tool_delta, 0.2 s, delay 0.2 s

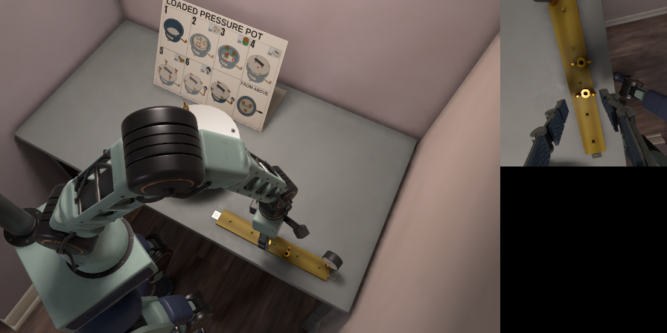R 53 991 337, 0 100 0, -42 0 -91, 56. Camera 1072, 0 88 48, 100 0 0

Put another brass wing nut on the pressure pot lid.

R500501508500500506500
